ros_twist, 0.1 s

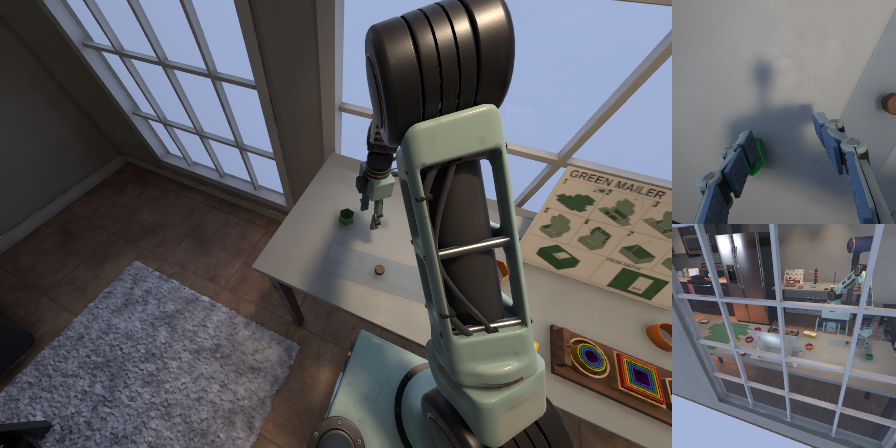R 451 261 96, -1 0 -100, -74 -67 1, 68. Base. Camera -14 165 710, 52 24 -82, 41 -91 0

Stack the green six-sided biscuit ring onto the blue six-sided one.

twist: {linear: {x: 0.047, y: 0.192, z: -0.045}, angular: {x: 0.02, y: 0.05, z: 0.07}}
gripper: {position: 0.068}
cmd_vel: {linear: {x: 0.000, y: 0.000}, angular: {z: 0.00}}
